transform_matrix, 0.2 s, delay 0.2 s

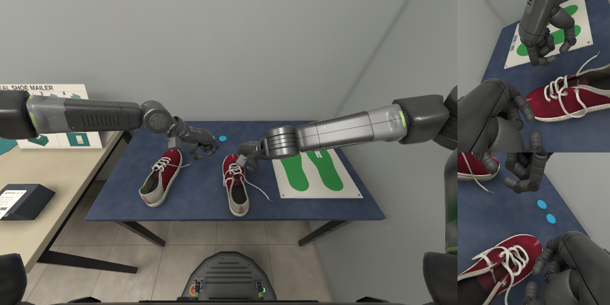R 431 -65 139, -5 -1 -100, 87 48 -5, 3, tips 18 34 106, 18 60 108, 6 43 74, -10 40 66, -22 39 60. L 454 84 167, -8 -4 -100, -46 89 0, 5, tips 18 -32 106, 18 -61 108, 7 -44 74, -10 -40 66, -21 -39 60. Base. Head 0 46. Camera 100 0 601, 65 0 -76, 0 -100 0
right matrix: -0.481 0.875 -0.051 0.431 0.876 0.482 -0.007 -0.065 0.018 -0.048 -0.999 0.139; gripper: 0.003; thumb: 0.018 0.034 0.106; index: 0.018 0.060 0.108; middle: 0.006 0.043 0.074; ring: -0.010 0.040 0.066; little: -0.022 0.039 0.060
left matrix: -0.882 -0.464 -0.077 0.454 -0.462 0.886 -0.041 0.084 0.088 -0.001 -0.996 0.167; gripper: 0.005; thumb: 0.018 -0.032 0.106; index: 0.018 -0.061 0.108; middle: 0.007 -0.044 0.074; ring: -0.010 -0.040 0.066; little: -0.021 -0.039 0.060
base: 0.000 0.000 0.000
head: -0.001 0.800

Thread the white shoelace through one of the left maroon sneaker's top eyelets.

right matrix: -0.204 0.978 -0.051 0.421 0.979 0.202 -0.033 -0.044 -0.022 -0.057 -0.998 0.124; thumb: 0.018 0.033 0.107; little: -0.021 0.039 0.060
left matrix: -0.882 -0.464 -0.077 0.454 -0.462 0.886 -0.042 0.084 0.087 -0.001 -0.996 0.168; index: 0.018 -0.062 0.108
